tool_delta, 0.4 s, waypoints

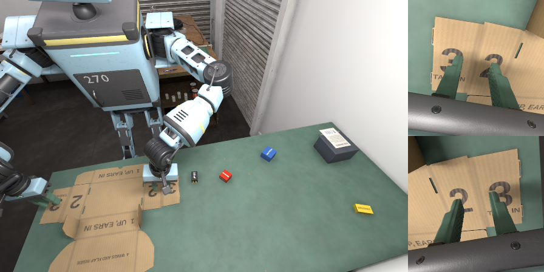R -559 631 270, 14 99 2, -98 14 -13, 35. L -169 632 326, -15 99 -3, -98 -15 -14, 35. Base. Camera 701, -1 73 68, 100 1 0

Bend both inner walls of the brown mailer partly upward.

R474557533497499500500 L474443532503500501500 B500500500
